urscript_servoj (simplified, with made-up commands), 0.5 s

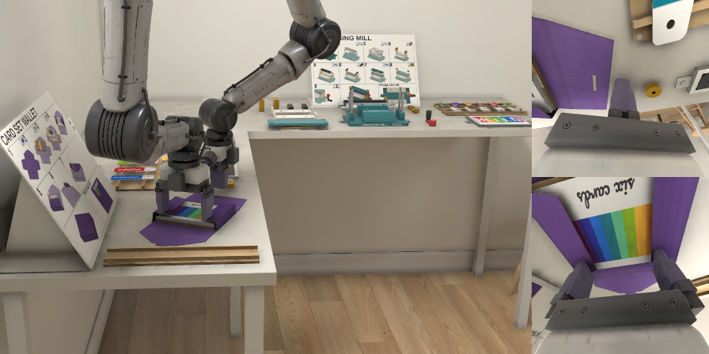R joints -3 10 -102 90 -5 -81 8, -56 38 837, 0 0 -100, 100 8 0, 94. L joints 10 44 -125 104 -15 -64 -53, -86 254 829, 0 3 -100, -8 100 3, 0. Torso joints 687. Base. Camera 707 -1215 1384, -39 87 -31, 91 42 1
right: servoj([-0.0505, 0.1788, -1.7753, 1.5756, -0.0849, -1.4108, 0.1311])
right: rq_move(1)
left: servoj([0.1704, 0.7655, -2.1797, 1.8205, -0.2678, -1.1134, -0.9205])
left: rq_move(255)
set_torso([0.687])
set_base([0.000, 0.000, 0.0000])

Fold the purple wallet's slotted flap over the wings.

right: servoj([-0.0506, 0.1784, -1.7758, 1.5732, -0.0854, -1.4095, 0.1310])
right: rq_move(0)
left: servoj([0.1501, 0.7298, -2.1640, 1.7488, -0.2628, -1.0844, -0.8995])
left: rq_move(254)
